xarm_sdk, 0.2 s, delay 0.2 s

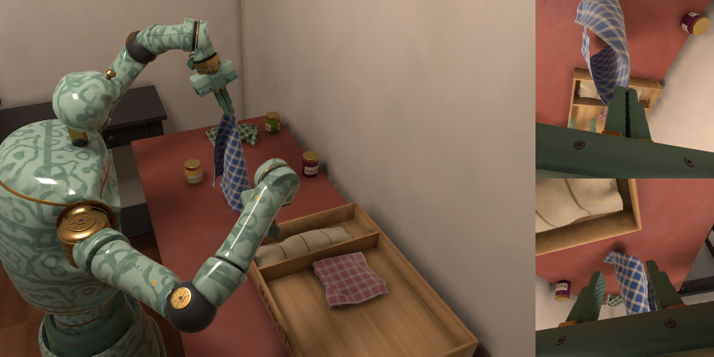R 504 -246 195, 0 56 -83, -100 0 0, 50. L 511 4 347, 30 -17 -94, 95 12 28, 2. Base. Camera 239 -1020 906, 28 75 -60, 93 -35 -1
right.set_servo_cartesian([504.2, -246.0, 195.3, 180.0, 34.0, -90.0])
right.set_gripper_position(384)
left.set_servo_cartesian([511.1, 4.2, 346.8, 163.4, 11.5, 93.8])
left.set_gripper_position(15)
base.move(0.0, 0.0, 0.0)

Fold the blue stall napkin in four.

right.set_servo_cartesian([502.3, -240.9, 192.5, 179.9, 35.6, -90.0])
left.set_servo_cartesian([511.2, 4.8, 348.6, 164.0, 12.4, 96.9])
left.set_gripper_position(22)
base.move(0.2, 0.0, 0.0)
